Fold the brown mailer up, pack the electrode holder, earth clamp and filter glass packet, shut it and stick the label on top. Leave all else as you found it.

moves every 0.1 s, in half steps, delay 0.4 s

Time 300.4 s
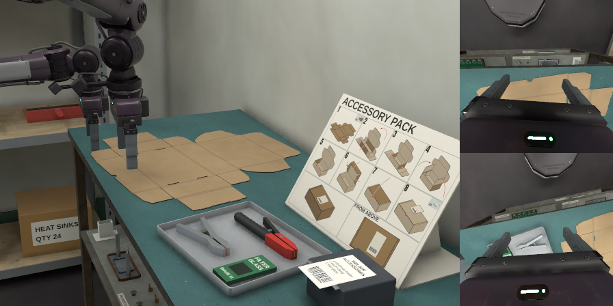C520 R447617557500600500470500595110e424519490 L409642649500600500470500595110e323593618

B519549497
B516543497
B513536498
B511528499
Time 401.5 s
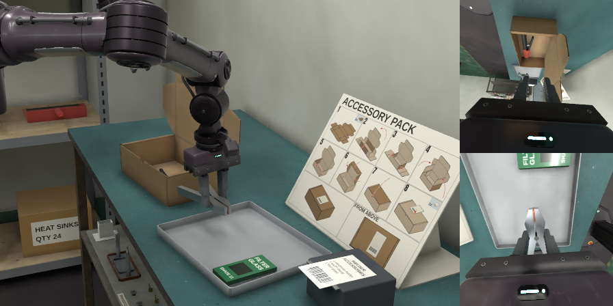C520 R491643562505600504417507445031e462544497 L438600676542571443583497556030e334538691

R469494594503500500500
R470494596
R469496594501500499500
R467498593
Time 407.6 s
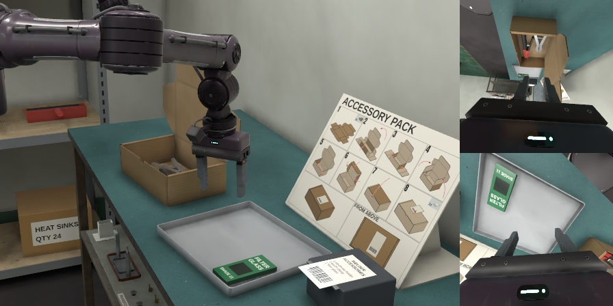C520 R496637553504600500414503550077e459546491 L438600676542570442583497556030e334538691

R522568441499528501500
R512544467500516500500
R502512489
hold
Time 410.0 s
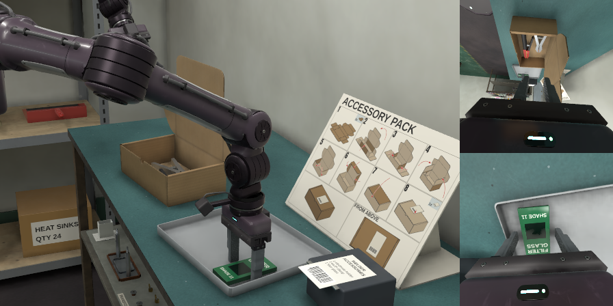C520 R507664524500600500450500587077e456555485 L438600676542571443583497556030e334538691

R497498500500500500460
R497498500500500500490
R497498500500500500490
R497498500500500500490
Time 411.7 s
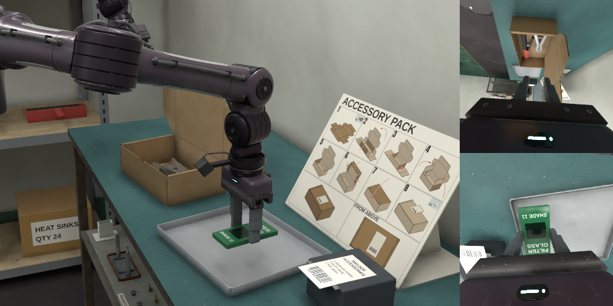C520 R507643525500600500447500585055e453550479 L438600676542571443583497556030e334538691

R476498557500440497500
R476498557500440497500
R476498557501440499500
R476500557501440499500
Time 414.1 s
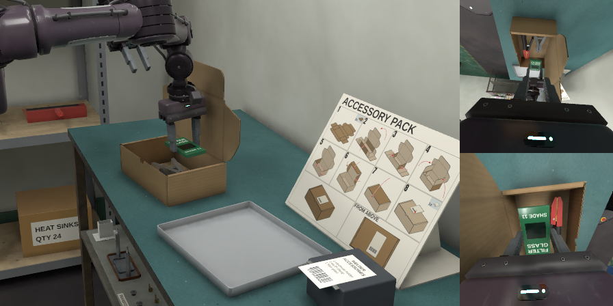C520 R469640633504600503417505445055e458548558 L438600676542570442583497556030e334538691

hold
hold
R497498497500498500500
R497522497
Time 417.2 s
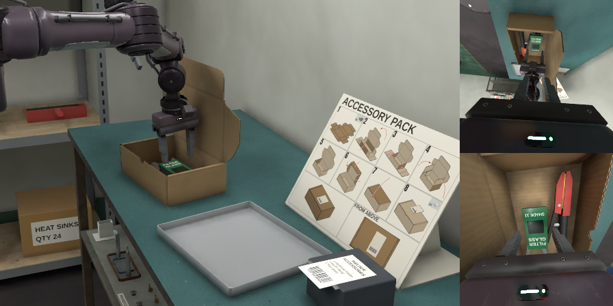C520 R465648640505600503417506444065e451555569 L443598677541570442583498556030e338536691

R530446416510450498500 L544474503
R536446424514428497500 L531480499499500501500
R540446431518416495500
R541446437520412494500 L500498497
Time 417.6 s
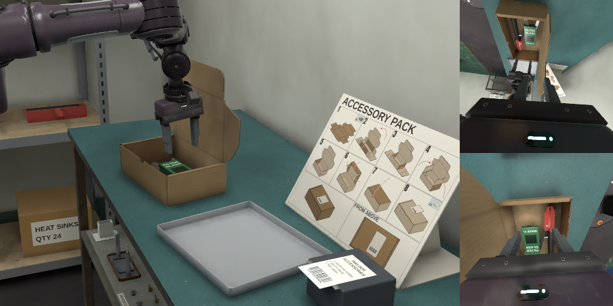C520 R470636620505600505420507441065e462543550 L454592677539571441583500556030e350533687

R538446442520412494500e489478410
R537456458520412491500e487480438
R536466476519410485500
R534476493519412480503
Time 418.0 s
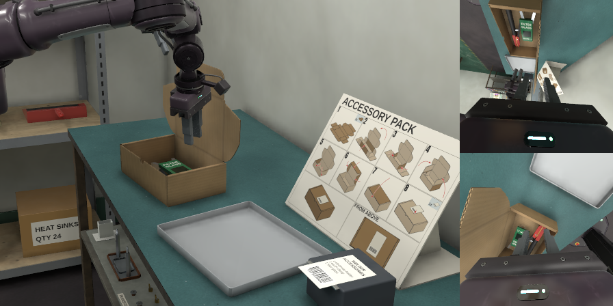C520 R478624604502598519464519408030e465534523 L459588677538571440583502555030e359531683

R534482507522414477500
R532486516523414475500
R530488520522416474500
R530488523523416472500
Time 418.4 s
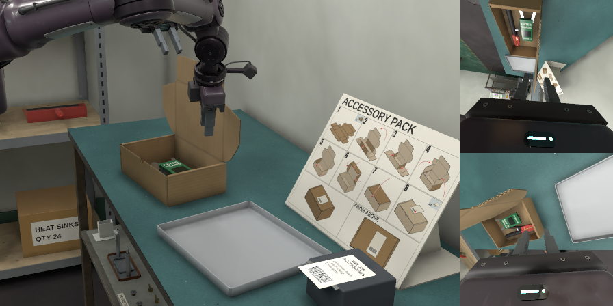C520 R486615596493594532532533411030e462530507 L459588677538571440583502556030e359531683

R530490523525414474500e510508539
R530490520525414474500e510510551
R530490520523416472500e509510561
R530490523523416472500e507508575
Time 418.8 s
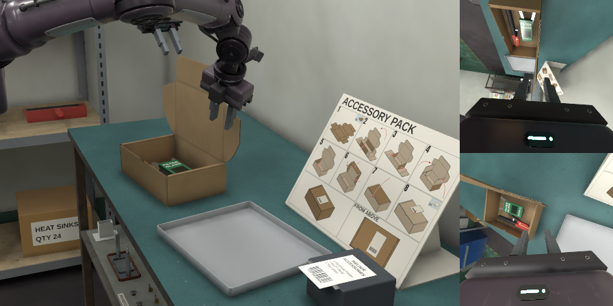C520 R494612600486590541584533456033e462529508 L460588677538571440583502556030e359531683

R528492523523416475500e503508588
R519492515516442483500
R506494505508476491500
hold
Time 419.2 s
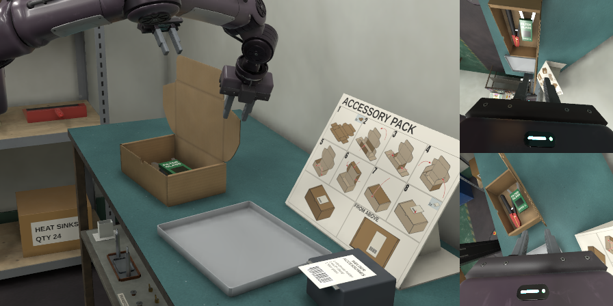C520 R502610605476586545596515523033e464530517 L460588677538571440583502556030e359531683

hold
hold
hold
R497502500
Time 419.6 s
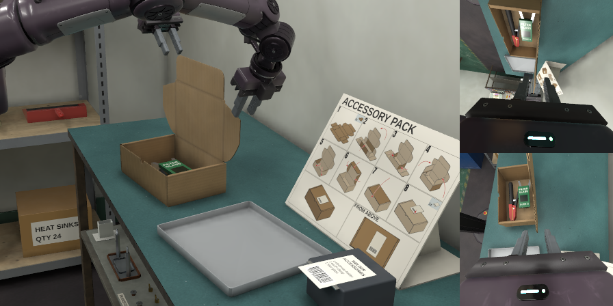C520 R506609608469585543583502556033e464530528 L460589678538570440583502556030e359531683

R496502502
R496500502 L496500499
hold
hold
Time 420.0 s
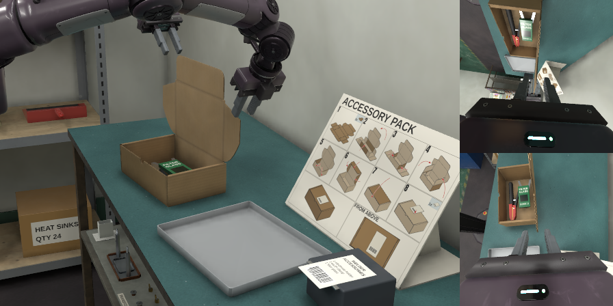C520 R506609608469585544583502556033e464530528 L459588677538571440583502556030e359531683

hold
R489520509 L511522477
R482542519 L524546457
R481550523501502499500 L531556450
R482544522501502496467 L528550455501500499470
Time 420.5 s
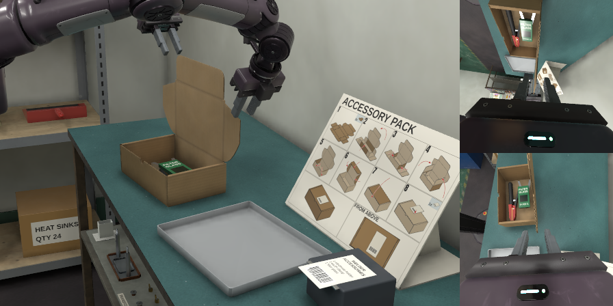C520 R505610608469585544583502556033e464530528 L459589678538570440583502556030e359531684

R488526510 L515530470
R493506502
hold
hold
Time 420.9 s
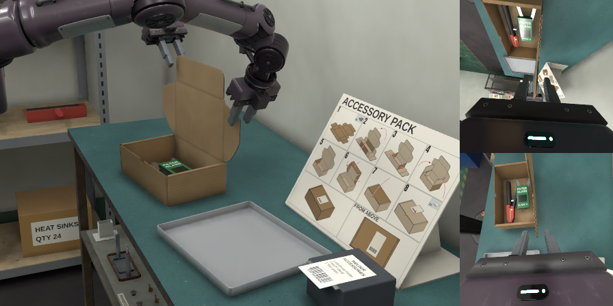C520 R503617612470585544583501555033e465534529 L464597670538571440583502555030e362536683

hold
R499498499
hold
L496498499503500497500
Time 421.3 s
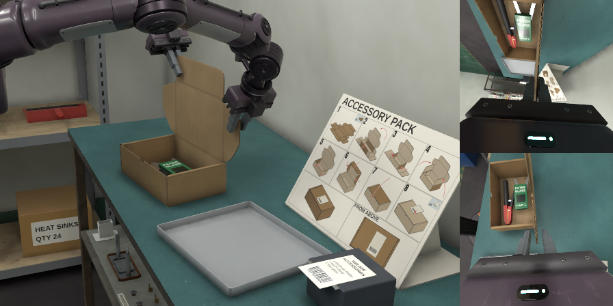C520 R502621614471585544584500555016e465536529 L466601667539571441583501555003e363539683

L493500496516500477500
L489502495531500455500e413516537
L484504493538500445500
L486504492538500442500
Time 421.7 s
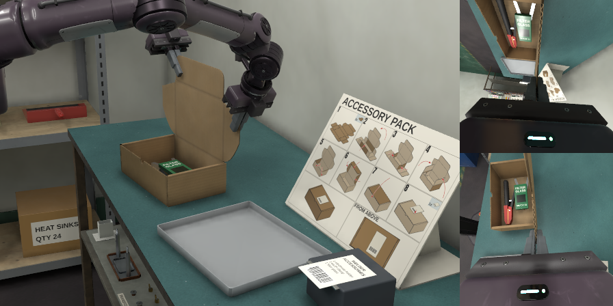C520 R502621614471585544583500555002e465536530 L466601667539571441583501555002e363539683

L489506495538500442500
L491508495538502442500
L491510495538502442500
L490510493538502442500e463536501
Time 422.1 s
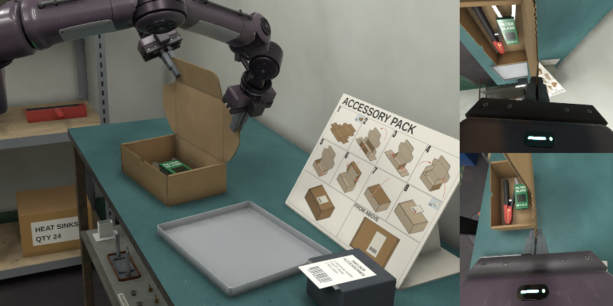C520 R501621614471585544583499555002e465536529 L465601666558567454579467552002e347542690

L493510493536502444500
L494512495536502444500
L496512496538502442500
L497512497539502444500
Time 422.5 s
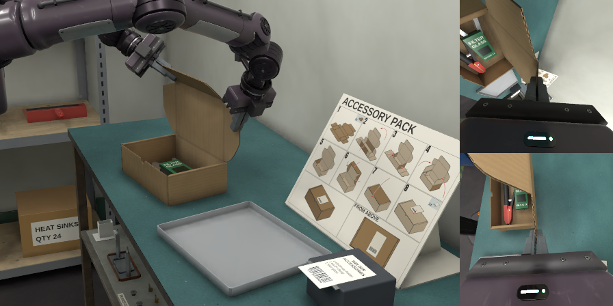C520 R502621614471585544583499555002e465536530 L463603665584547472554424536002e331550692

L497512497538500445500
L500512497539500444500e562570481
L501512499539500444500e571578471
R497498497500500503500 L503512500539500444500e572586458
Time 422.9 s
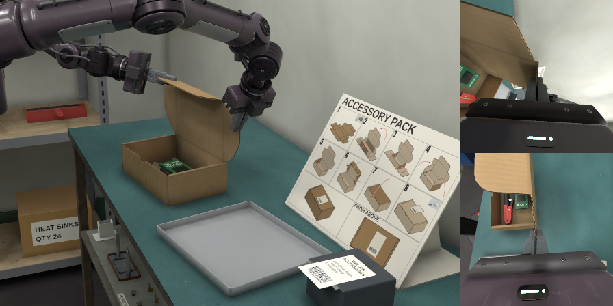C520 R502621614472585544583499555002e465536530 L462605664597513480516402511002e329560692

L503508500537498447500e566594444
L503506497534498449514e559602429
L500504497524498465500
L497502494
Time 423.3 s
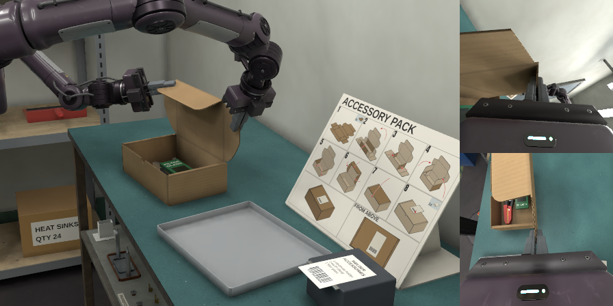C520 R502621614472585544584499555002e465536530 L462608664595477478473405482002e340575688

L497500494501498496500
hold
L499502499500498500497
hold
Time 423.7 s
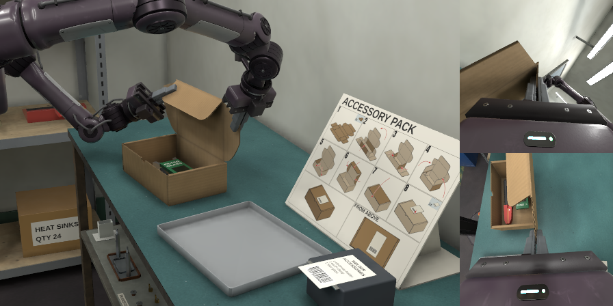C520 R502621614471585544583500555002e465536530 L463610665582452469443427463002e351593676

L483500512497500506500e476500508
L463498528493500510500e448488523
L447496538490500513500
L445498541492500514518
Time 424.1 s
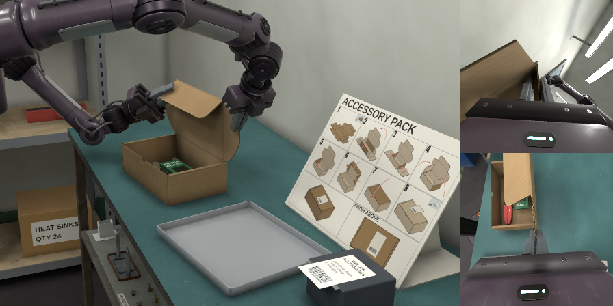C520 R502621614471585544584500555002e465536530 L463610665582451470442428462016e351594675

L456496535510508515500
L468494522537520513500
L474492516553526511500
L474492516557528512500
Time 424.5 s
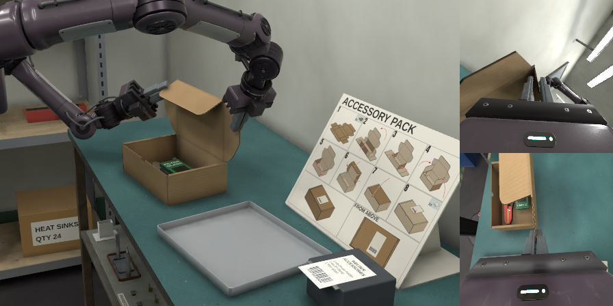C520 R502621614471585544584500555002e465536530 L456610670585455472447423465014e342590680

L474492516557528512500
L474492516557528512500
L476492516557528512500
L482492516557528512500
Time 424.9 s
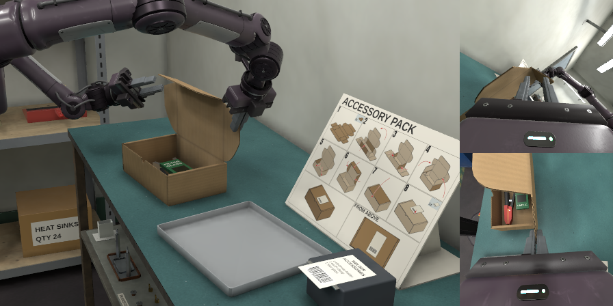C520 R502621614471585544584500555002e465536530 L448609677584472454450427453032e334578687

L489494514556528514500
L496494516557528515500e534416499
L506496517557528512500e541424489
L513498515557528512500e559426481
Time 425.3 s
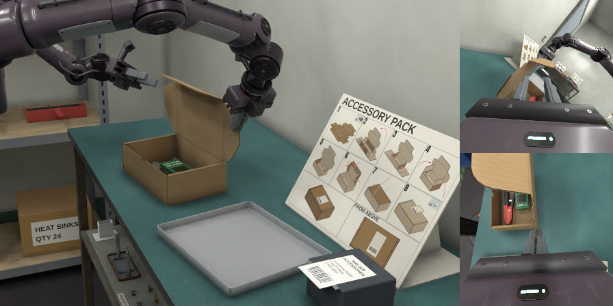C520 R502621614471585544584500555002e465536530 L443608681573505432444447437032e334561692

L520500516557526512500e564432475
L522500518557526512500e567442470
L522502518558526514500e575452464
L523502516557526512500e577462459
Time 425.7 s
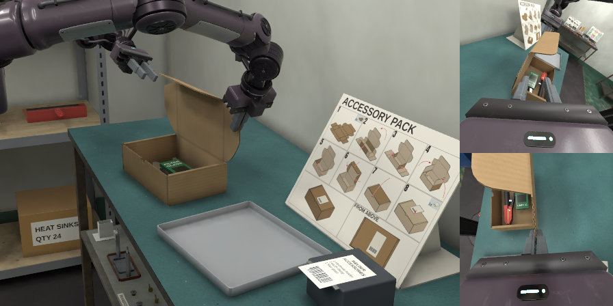C520 R502621614471585544584500555002e465536530 L442608685558537428435467431032e340542691

L516500509540520510500e560478468
R497498497 L504500501517508505500
hold
hold
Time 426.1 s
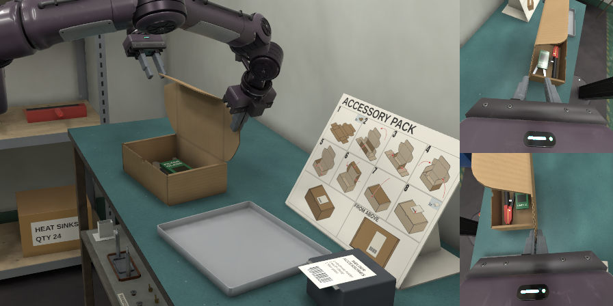C520 R502621614471585544584500555002e465536530 L447608690537574444422492438032e353527685

L497498497
hold
hold
R497496494 L498498496
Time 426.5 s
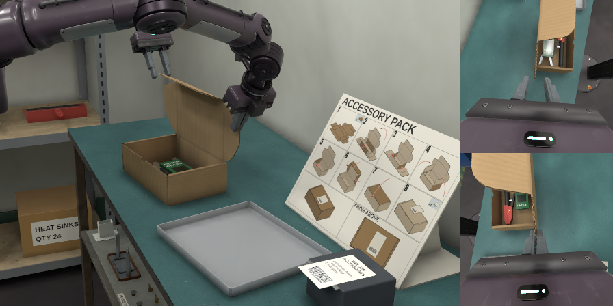C520 R502621614471585544584500555002e465536530 L450609691529585456417500444032e359523681

hold
L498496496
hold
hold
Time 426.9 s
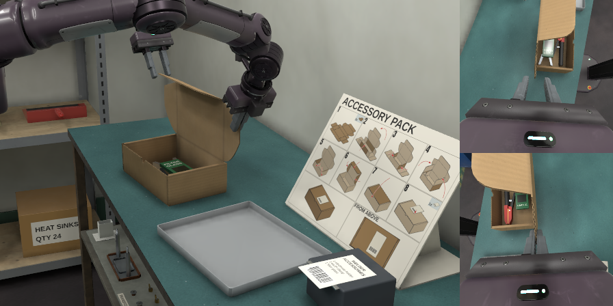C520 R502621614471585544584500555002e465536530 L450609691529585456417500444032e359523681

L507522487500498500500
L516546474500494500500e521544506
L520554470501494499500e517554511
L518548473501494499468e519550507
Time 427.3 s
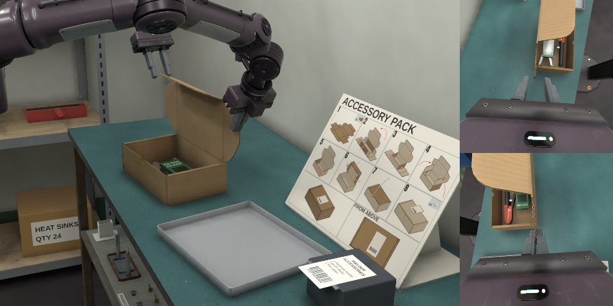C520 R502621614471585544584500555002e465536529 L450608691529585456417500444032e359523681

L508528483
hold
hold
L497498497
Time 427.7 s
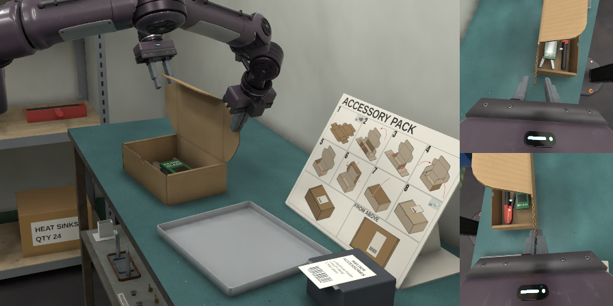C520 R502621613470585544583500555002e465536529 L453617687531585457419500442032e361530682

hold
R497498497500506500500 L497500494500496500500
R487498493500528500500 L490500488500474500500e465516519
R476498488501550499500 L482500481500452497500
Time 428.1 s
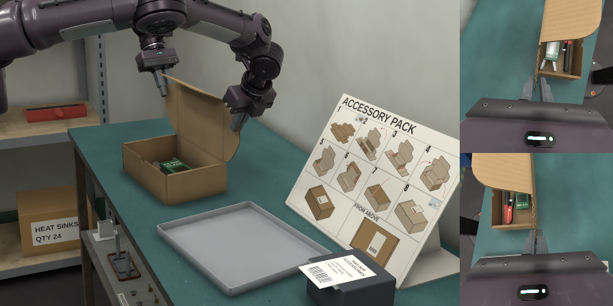C520 R502621614471585544583500555002e465536529 L455620685532585458419500441006e362533683

R468498487503560497500 L479500475500442497500
R469498490503562500500 L481500474500440497500
R470498497503562500500 L485502472498440496500
R470500499504562498500 L488502472498440496500
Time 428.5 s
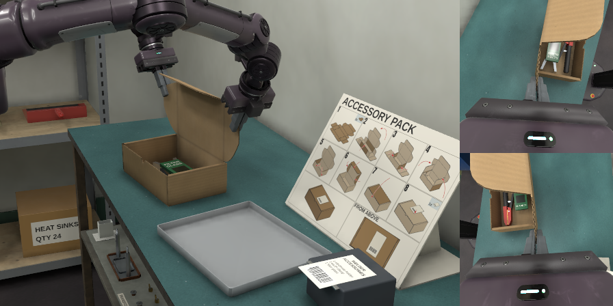C520 R501621613475585547588500547002e465536524 L454620684535585461425500434002e358534685

R468502502506562497500 L489502471500442494500
R469502504507560498500 L492504471500442494500
R469502507507560498500 L493504469500442492500e518502498
R469504509508560497500 L496506469500442492500e535498495
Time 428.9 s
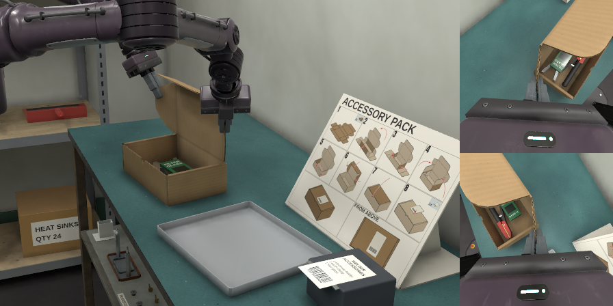C520 R494621611502584554600497501002e464540506 L450621679551584482462503407002e342537690

R471506511510560495500 L499506469500444492500e556502490
R472506512511560497500e511502582 L501506470500444489500e572504485
R475506515511560497500 L502508472498444487500
R476508513513554495500 L503510473500446486500
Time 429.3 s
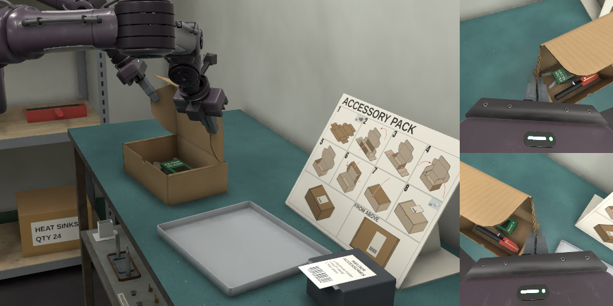C520 R488621612530581550589496454002e464543505 L448621673558581508508504400002e340539691

R476514502517532485500 L494516478506468479500
R476522491519510474500 L482524481516490471500
R474528484520500470500 L475530482520500470500
R475530485519500471500e498522520 L477532484519502471500e515512495
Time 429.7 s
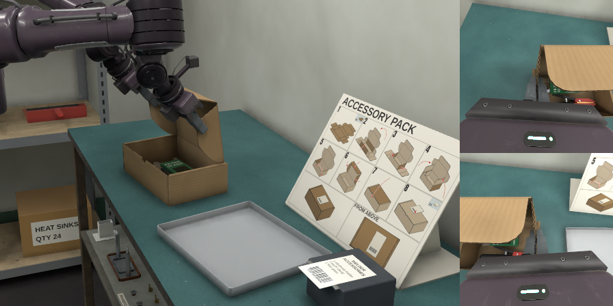C520 R482622615553576537558500418002e466544521 L448622667556576533551500414002e355540687

R478530488518500473500 L478534485518500473500e543494480
R480530489516500474500 L480532486518500475514e565490463
R488518492509500484500 L486522492510500487500
L493508496501500499500
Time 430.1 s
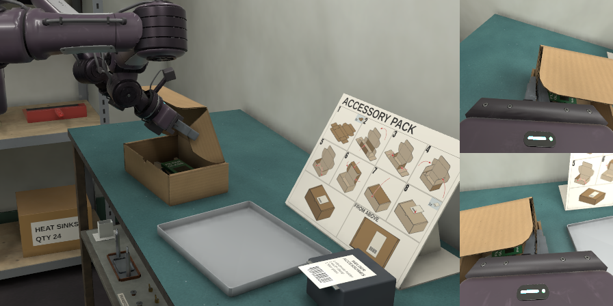C520 R477627614571558539546504411002e467550529 L446626663565558548562496422002e362545685

R496500499
hold
L499500499
L494496495
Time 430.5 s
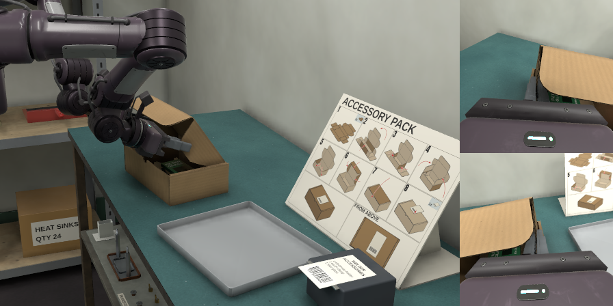C520 R474632612581538545546507412002e466553537 L442632661575538555561494421002e372544679

L461482477
L431468468499500501540
L436474501493504513540
L456488541488508524540e465388502
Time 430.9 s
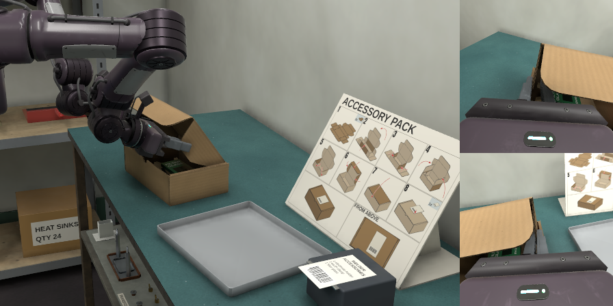C520 R474632612581539545546506411002e466553536 L442632661574539554561494421016e371545680

L476490563485510533540e447368495
L506480572483512536540e406420510
L524470562480520533539e380484525
L528464537478538526500e378522525
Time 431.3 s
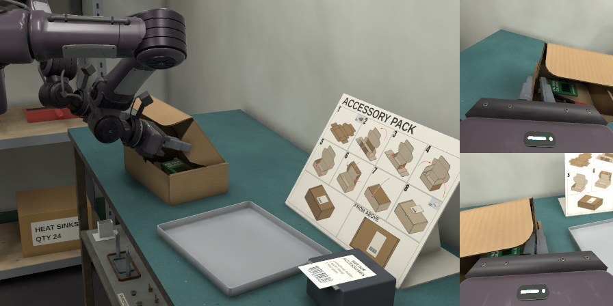C520 R474632612581539545546506411002e466553536 L431628658573544552560495420016e361545685

L523464513479552519500e396538517
L520464497481556512500e427544511
L517468488480558509500e458540507
L515470484480558506500e487526505
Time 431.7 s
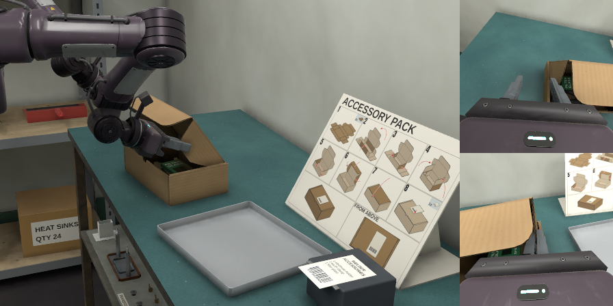C520 R474632612581539545546506412002e466553537 L432624672564567538552499414060e342527688

L514472483480558506500e517506502
L515472481482558508500
L519474477482558508500
L525478468480558509500
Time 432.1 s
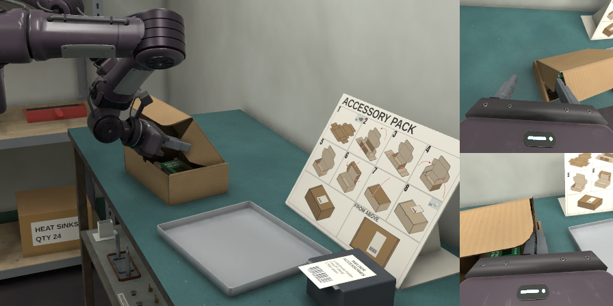C520 R474632612581539545546506411002e466553536 L437616673563577500513489402079e324536691

L531486458480556509500
L542496441480556506500
L550506429480558506500
L553508423480558509500
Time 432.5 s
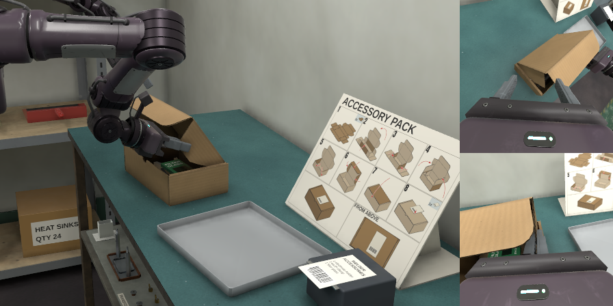C520 R474632612581539545546506411002e466553536 L440610670550578462471474408079e331535691

L545504435485546508500
L522500463492524503500
hold
hold
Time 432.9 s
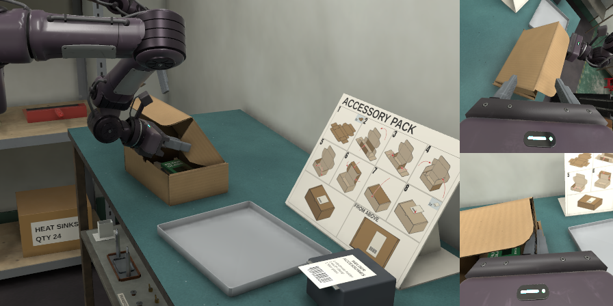C520 R474632612581539545546506411002e466554536 L450610658522572434437459434079e358533685

hold
hold
hold
L499500499
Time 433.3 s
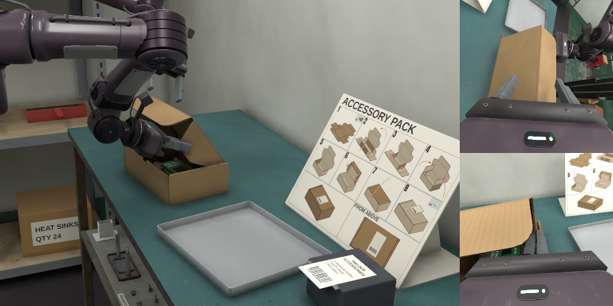C520 R474632612580539545547506412002e466553537 L456610649504567426426453453079e375535675

L497500500
hold
hold
L498520484500502500500
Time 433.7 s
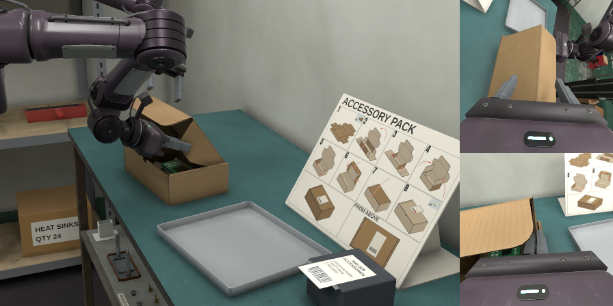C520 R474632612581539545546506412002e466554536 L456610650504567426426453452079e375535675

L498542470
L493542469501502499500
R499502499500498500514 L489526479503502494500
L491512489503500494500
R497500500499500501500
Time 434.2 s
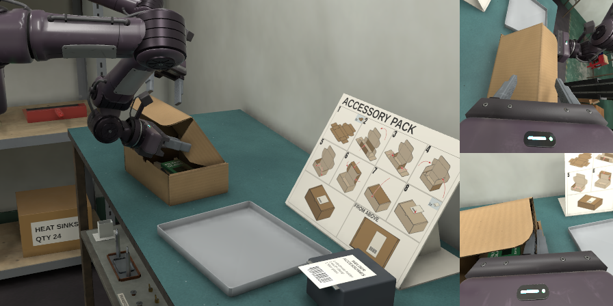C520 R474632612581539545546506411002e466553536 L456614648504567426426453453079e375536675

hold
R494494495 L496502496
R465480473
R442466451499500501510 L493502496501500499485
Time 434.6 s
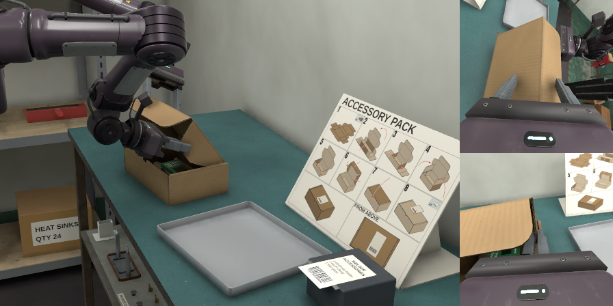C520 R474633611580538545547506412012e465552538 L455619644506568427424456453080e374538677

R470472444496498504500 L488512492510500487500
R511488450493496510500 L483522489519500474500
R528496458492496512500 L481526491522500468500
R537496466488498513500e487352529 L483530495520500467500
